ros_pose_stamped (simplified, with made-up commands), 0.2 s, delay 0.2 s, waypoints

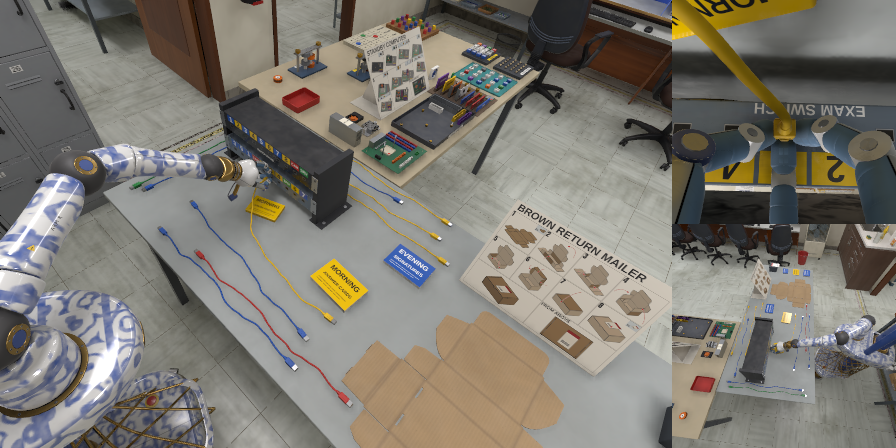R 684 454 85, 74 26 -62, -2 93 37, 6, tips 0 -13 145, 12 7 146, -4 2 145. Base. Camera 411 -432 944, 35 54 -77, 88 -46 8
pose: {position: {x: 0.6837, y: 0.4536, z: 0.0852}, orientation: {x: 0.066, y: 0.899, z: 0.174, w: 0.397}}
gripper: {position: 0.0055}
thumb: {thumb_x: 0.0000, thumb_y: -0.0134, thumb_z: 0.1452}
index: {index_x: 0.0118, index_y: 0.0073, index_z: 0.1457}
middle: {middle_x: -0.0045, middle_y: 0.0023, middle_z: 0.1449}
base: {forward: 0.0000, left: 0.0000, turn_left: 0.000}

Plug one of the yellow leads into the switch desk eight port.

pose: {position: {x: 0.6876, y: 0.4549, z: 0.0849}, orientation: {x: 0.067, y: 0.898, z: 0.175, w: 0.397}}
gripper: {position: 0.0000}
thumb: {thumb_x: 0.0000, thumb_y: 0.0033, thumb_z: 0.1356}
index: {index_x: -0.0071, index_y: -0.0086, index_z: 0.1309}
middle: {middle_x: 0.0077, middle_y: -0.0039, middle_z: 0.1378}
